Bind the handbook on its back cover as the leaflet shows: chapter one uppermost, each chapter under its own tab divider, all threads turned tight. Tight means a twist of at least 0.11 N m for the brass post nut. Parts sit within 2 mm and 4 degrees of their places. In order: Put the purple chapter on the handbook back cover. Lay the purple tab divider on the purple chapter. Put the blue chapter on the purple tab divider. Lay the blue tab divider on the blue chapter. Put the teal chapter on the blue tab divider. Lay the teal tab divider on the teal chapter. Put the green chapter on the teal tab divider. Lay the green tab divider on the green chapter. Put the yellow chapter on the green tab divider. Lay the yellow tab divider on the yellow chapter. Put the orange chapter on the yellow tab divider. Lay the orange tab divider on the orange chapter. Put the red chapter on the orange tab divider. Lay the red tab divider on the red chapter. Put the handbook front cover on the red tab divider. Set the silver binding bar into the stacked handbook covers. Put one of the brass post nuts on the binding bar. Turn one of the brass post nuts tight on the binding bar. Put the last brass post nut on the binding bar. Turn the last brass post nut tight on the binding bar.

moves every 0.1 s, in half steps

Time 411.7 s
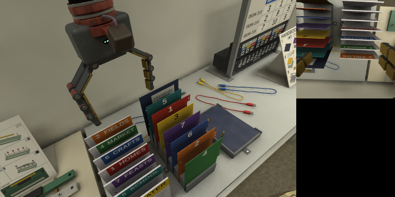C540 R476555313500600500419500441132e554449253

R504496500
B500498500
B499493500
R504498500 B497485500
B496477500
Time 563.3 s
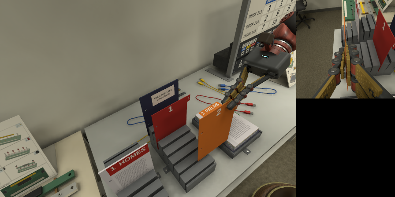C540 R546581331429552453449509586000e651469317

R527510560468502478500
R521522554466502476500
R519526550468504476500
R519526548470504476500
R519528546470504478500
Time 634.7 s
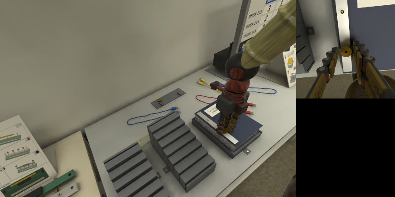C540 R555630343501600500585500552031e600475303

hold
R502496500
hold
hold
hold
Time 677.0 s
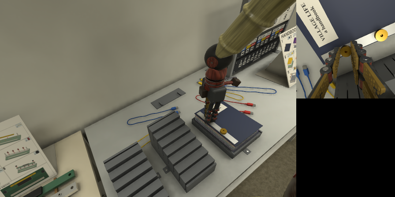C540 R545629360500600499502499400022e591477316

R500502498500628500500
R500502498498628500500
R500502498498628500500
R500502498500628500500
R500502498500626500500
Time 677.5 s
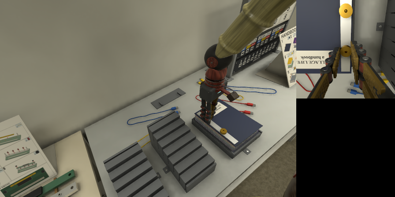C540 R545629360500600499411500455022e590477316

R500500500500626500500
R500500500500628500500
R500500500500628500500
R500500500500628500500
R500500500502628500500
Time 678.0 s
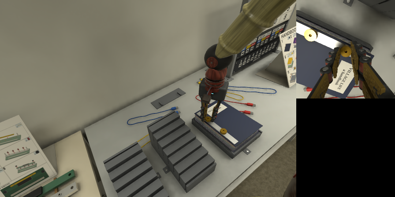C540 R545629360500600499421501561022e590477316

R500500500502628500500
R500500500502628500500
R502500500500628500500
R502500502500628500500
R502500500502620500510
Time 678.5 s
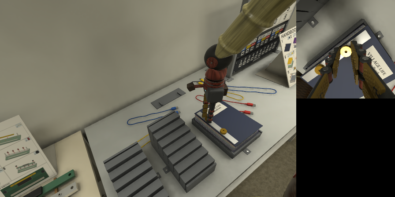C540 R544630360500600499521501598022e590477316

R502500500502578500509
hold
R502498500500504500500
R502496500500500500500
hold
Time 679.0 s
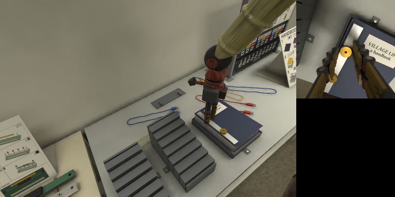C540 R544630360500600499553500585031e590477316

hold
hold
R502496500500450500500
R502494500500400500500
R502494500500374502500
R502494500500372502500
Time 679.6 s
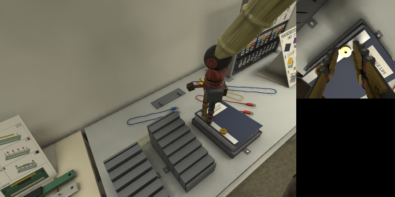C540 R544630360500600500501500600031e590476316

R504496500500372502500
R504496500500372500500
R504496500500372500500
R502496500500372500500
R502496500498372502500
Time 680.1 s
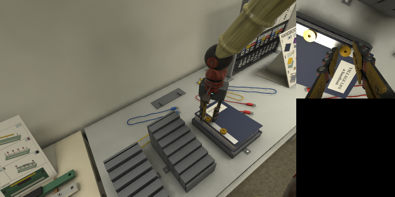C540 R544629360500600500410500543031e591476316

R502496498498372502500
R502498500500372502500
R504498500500372500500
R504496500500374500500
R502496500500374502500
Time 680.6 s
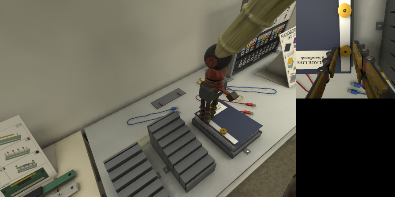C540 R544629360500600499422499438031e591477316

R502496498500372502500
R504498498500372502500
R504498500500372502500
R504498500500372500500
R502496500500372500500
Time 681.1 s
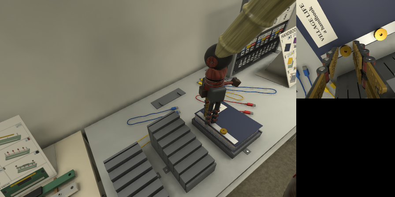C540 R545629360500600498522498403031e591477316

R502496500500372502500
R502496500500372502500
R504496500500372502500
R502496498500372502500
R502498498500374502500
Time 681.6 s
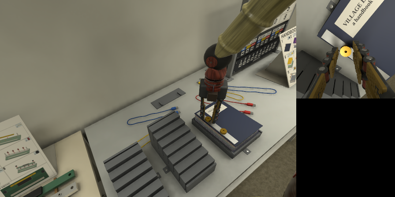C540 R544629360500600499598499478031e591477316

R502498498500374502500
R502498500500380502469
R502496500500422500500
R504496500500468500500
hold
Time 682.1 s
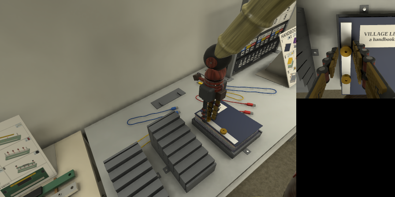C540 R544629360501600499584500554031e590477316

hold
hold
hold
hold
hold
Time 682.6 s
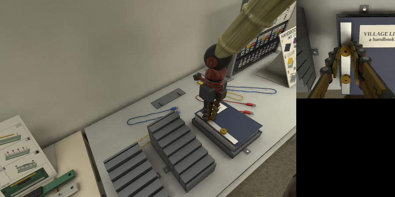C540 R544629360501600499584500554022e591477316

hold
R502498500500550500500
R502498500500600500500
R502500500500626500500
R502500500500626498500
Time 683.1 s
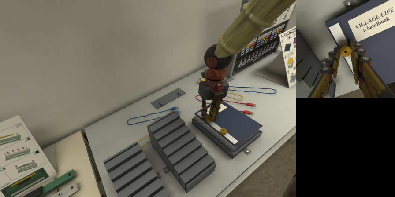C540 R544629360500600499600500502022e591477316

R502502500500628498500
R502502500500628498500
R502502500500628498500
R502502500500628498500
R502502500500628498500
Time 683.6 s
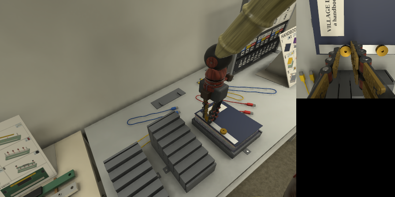C540 R544629360500600499545499411022e590477316

R502502500500626500500
R502502500500626500500
R502502500500628500500
R502502500500628500500
R502502500500628500500
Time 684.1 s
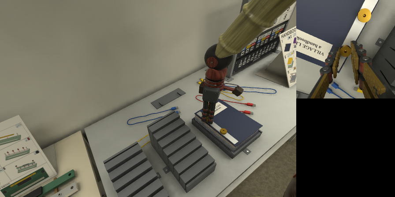C540 R544629360500600499440499420022e591477316

R502502500500628498500
R502502500500628498500
R502502500500628500500
R502502500500628500500
R502502500500628500500
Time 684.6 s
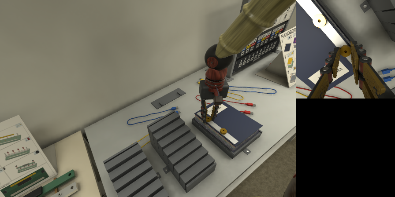C540 R544630360500600499402500520022e590477317

R502502500502628498500
R502502500502628498500
R502502500500626500500
R502500500500626500500
R502500500500628500500
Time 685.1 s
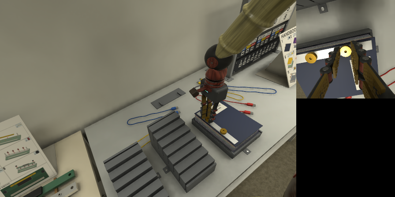C540 R544630360500600499475501597022e590477317

R502500500500628500500
R502500500500620500510
R502500500500578498509
R502500500500532500500
hold
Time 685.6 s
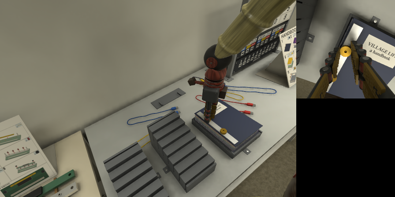C540 R544630360500600499552501585024e590477317

hold
hold
hold
hold
hold
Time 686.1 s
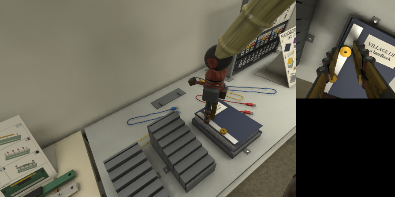C540 R544630360500600499552501585031e590477317

R502496500500450500500
R502496500500400500500
R502496498500374502500
R502496498500374502500
R504494500500374502500
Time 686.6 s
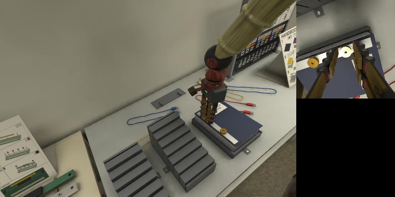C540 R544630360500600499467501594031e590477316

R504494500500372502500
R504496500500372500500
R502496500500372500500
R502496500500374502500
R502496500500374502500
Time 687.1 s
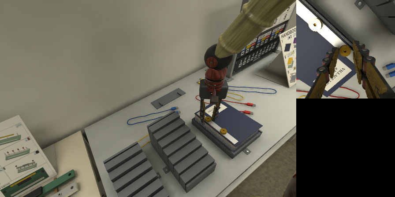C540 R544629360500600499401500512031e591476316

R504498498500372502500
R502498500500372500500
R502498500500372500500
R502496500500372500500
R504496498500374502500
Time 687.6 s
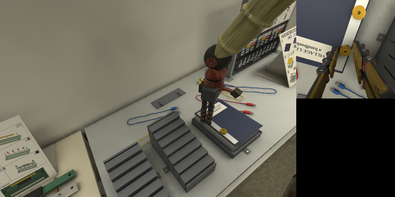C540 R544629360500600499447499415031e590477316

R504496500500374502500
R504498500500372502500
R502498500500372500500
R502498498500374500500
R502496500500374502500
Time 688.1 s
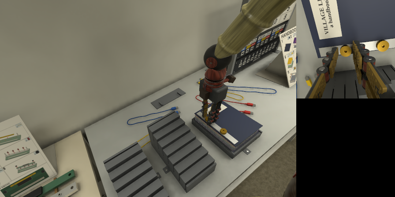C540 R544630360501600499552499415031e590477316

R502496500500372502500
R504496500500372502500
R502496498500372500500
R502496498500374500500
R502498500500374502500
